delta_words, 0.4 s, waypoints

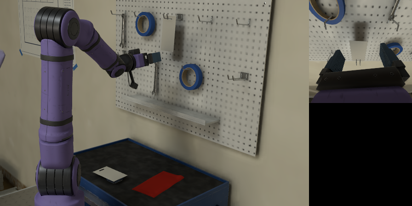R -14 238 1611, 72 -7 69, -66 22 72, 94. Camera 741, 1 26 97, 100 -3 0

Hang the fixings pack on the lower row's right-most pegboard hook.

R left 34 down 94 near 18 tipnear 26 ccw 2 tipleft 2
